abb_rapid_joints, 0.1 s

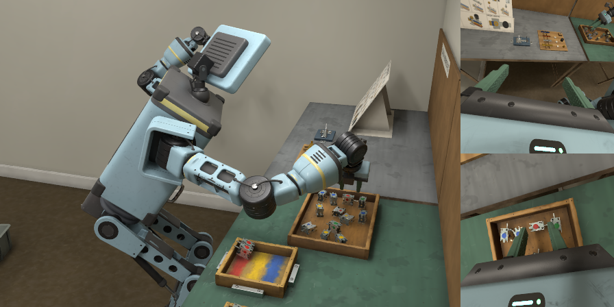R joints 109 41 -52 75 -88 90 -40, 648 -250 76, 16 49 -86, 95 -33 -1, 41. L joints 123 132 -47 111 -36 83 -34, 253 513 301, 72 -41 -56, -50 -86 -1, 110. Torso joints 280. Base. Camera 307 -1694 791, -3 92 -38, 100 3 -1
T_ROB_R: MoveAbsJ [109.4,41.2,-51.6,75.4,-87.9,90.4,-40.1], vmax, fine, tool0;
T_ROB_R: g_MoveTo 40.9;
T_ROB_L: MoveAbsJ [123.2,131.5,-46.8,111.0,-36.1,82.7,-34.0], vmax, fine, tool0;
T_ROB_L: g_MoveTo 110.0;
Set_torso [279.9];
Set_base [0.0,0.0,0.0];

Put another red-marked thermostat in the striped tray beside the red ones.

T_ROB_R: MoveAbsJ [108.5,41.2,-51.8,76.8,-88.6,89.1,-39.4], vmax, fine, tool0;
Set_base [-0.1,0.0,0.0];
